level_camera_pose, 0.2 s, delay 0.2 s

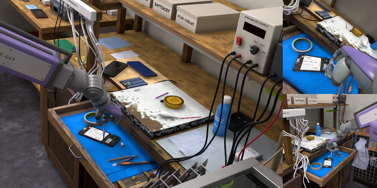R -53 846 1277, -18 98 5, 77 11 62, 0, tips 18 39 103, 20 56 103, 7 33 70, -8 29 64, -17 31 56. Camera 934, 5 48 88, 99 -10 0
R487712569482598505577511562000t500500500i500500500m500500500r500500500l500500500

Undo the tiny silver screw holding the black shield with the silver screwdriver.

R487712569482598498548511587000t503519485i503485489r500500499l501500500
